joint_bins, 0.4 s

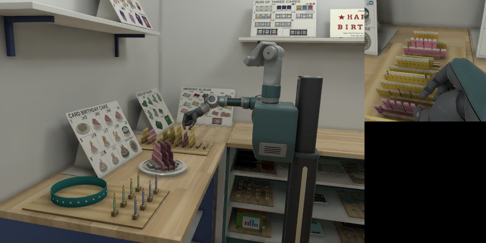R joints 97 96 -97 99 119 -47 12, 489 -393 102, 8 61 -79, 99 -13 0, 6, tips 15 32 124, 15 61 126, 7 44 74, -10 40 66, -21 39 59. Torso joints 533. Base. Camera 84 1333 504, 24 -95 -20, -97 -25 2

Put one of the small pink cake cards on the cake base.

124 128 124 127 132 135 121 0 128 131 128 129 122 128 128 128 128 128 128 128 128 128 128 128 128 128 128
